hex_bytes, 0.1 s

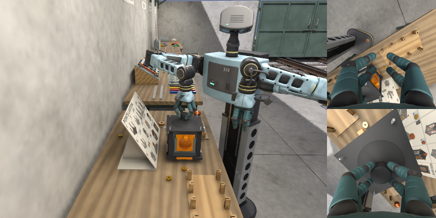R 105 456 997, 0 100 0, -84 0 54, 24, tips 19 -20 130, 19 20 131, -19 20 131, -19 -21 131. L 301 380 742, 0 100 0, -54 0 -84, 22, tips 19 19 131, 19 -19 131, -19 -19 131, -19 19 131. Base. Camera 676, 0 39 92, 100 0 0

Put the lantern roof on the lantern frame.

7FD8007FC800800800B5B8037DE8028008318038008328038007DC803800800800800800800CD9800800800800800800800800800800800800800800800
